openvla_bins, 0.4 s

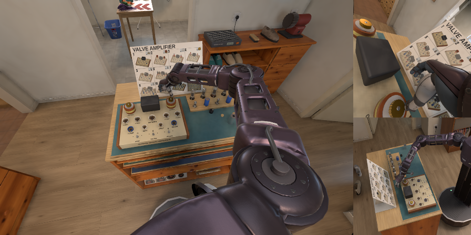R -61 -134 736, 0 61 80, -64 -61 47, 63, tips 0 1 103, 20 76 105, 6 77 105, -8 34 55, -18 33 50. Base. Head -35 53. Camera 614, 0 -61 -80

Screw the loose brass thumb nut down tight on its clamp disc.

129 128 109 129 117 112 107 130 141 128 128 118 128 128 118 128 128 128 128 128 128 128 128 128 128 128 128
